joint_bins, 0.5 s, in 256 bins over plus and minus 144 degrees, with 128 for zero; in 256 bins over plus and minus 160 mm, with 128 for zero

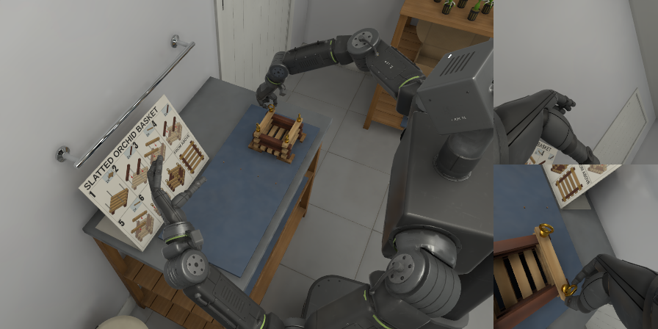R joints 82 60 -116 61 100 -43 -16, 528 -504 128, -32 -21 -92, 91 20 -36, 9, tips 10 24 105, 12 56 106, 5 36 62, -8 34 55, -18 32 50. L joints 32 23 -6 100 104 -45 28, 567 115 510, -7 -99 15, -95 2 -30, 81, tips 13 10 103, 18 -89 104, 3 -89 105, -11 -90 102, -24 -88 86. Torso joints 808. Base. Camera 280 551 1195, 19 -57 -80, -95 -30 0

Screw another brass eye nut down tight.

131 128 129 128 127 121 127 5 129 130 127 129 125 127 128 128 128 128 128 128 128 128 128 128 128 128 128 128 128 128 255 128 128 128 128 128 128 128 128 128 128 128 128 128 128 128 128 128 128 128
